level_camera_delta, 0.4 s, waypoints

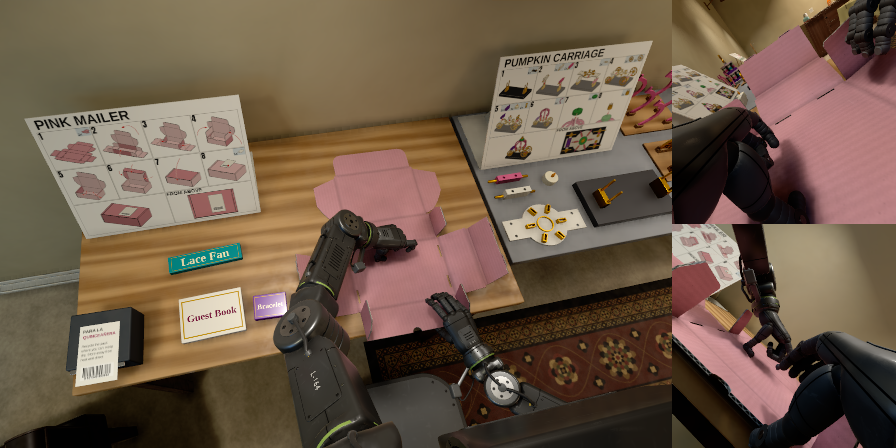R 280 890 203, -30 76 58, -34 -65 68, 63, tips 13 -1 104, 18 74 105, 3 75 105, -10 75 102, -23 77 91. L 208 914 352, 32 94 -11, -92 28 -27, 33, tips 13 -8 92, 13 -69 91, 6 -37 63, -9 -33 55, -18 -33 50. Base. Camera 925, 6 90 43, 100 -6 0

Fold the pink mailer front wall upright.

R490467531477492487483t499509500i500500500m500501500r500500500l500500500 L499510496500500497507t498508499i500500500m500500500r500500501l500500500 B500500500
